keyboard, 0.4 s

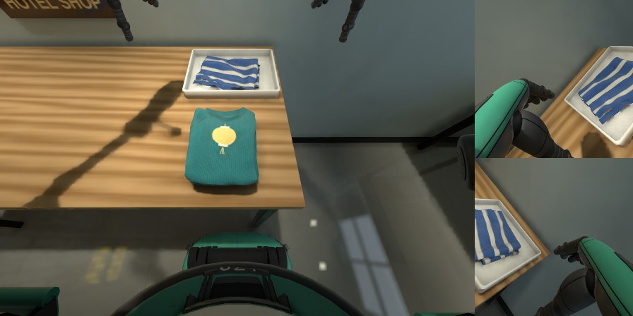R 219 167 468, -11 97 22, -42 -24 88, 96, tips 15 -12 123, 21 104 125, 4 107 125, -13 107 122, -28 104 103. L -223 162 464, 9 97 23, -36 25 -90, 96, tips 16 12 123, 21 -101 126, 4 -106 125, -12 -107 122, -28 -101 104. Base. Head 0 48. Camera 1188, 0 88 48, 100 0 0

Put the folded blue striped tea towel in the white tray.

esc
